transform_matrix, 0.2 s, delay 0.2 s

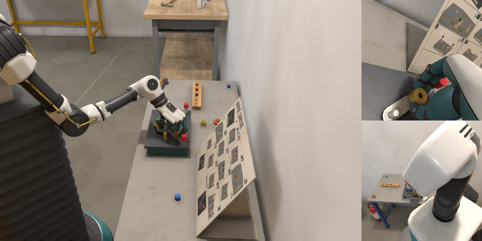R 508 -347 887, 1 -1 -100, 39 -92 1, 18, tips 16 30 124, 24 64 125, 6 64 124, -10 43 56, -22 42 51. Base. Camera -205 -1175 1696, 55 62 -57, 75 -67 0
matrix: 0.919 0.394 0.011 0.508 0.394 -0.919 -0.008 -0.347 0.007 0.011 -1.000 0.887; gripper: 0.018; thumb: 0.016 0.030 0.124; index: 0.024 0.064 0.125; middle: 0.006 0.064 0.124; ring: -0.010 0.043 0.056; little: -0.022 0.042 0.051
base: 0.000 0.000 0.000

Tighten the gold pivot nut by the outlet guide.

matrix: 0.880 0.475 0.007 0.508 0.475 -0.880 -0.008 -0.347 0.002 0.011 -1.000 0.888; gripper: 0.025; thumb: 0.015 0.027 0.124; index: 0.024 0.068 0.125; middle: 0.006 0.067 0.124; little: -0.021 0.041 0.052
